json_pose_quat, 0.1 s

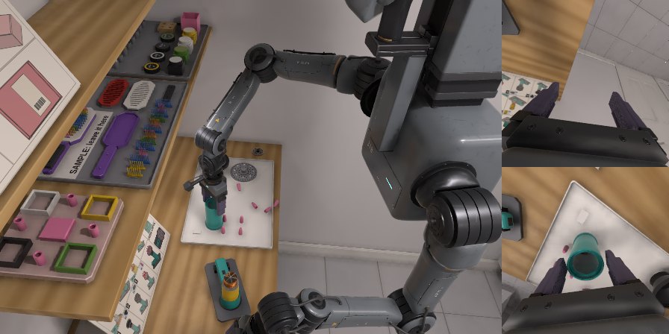R 487 -281 105, 0 0 -100, 55 -83 0, 72. L 478 301 204, 47 6 -88, -2 100 6, 94. Base. Camera 515 698 1175, -11 -73 -67, -99 12 4
{"right": {"position": [0.487, -0.281, 0.105], "rotation": [0.001, -0.957, -0.290, 0.001], "gripper": 0.072}, "left": {"position": [0.478, 0.301, 0.204], "rotation": [0.245, -0.001, 0.969, 0.032], "gripper": 0.094}, "base": [0.000, 0.000, 0.000]}

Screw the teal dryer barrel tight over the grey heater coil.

{"right": {"position": [0.487, -0.281, 0.099]}}
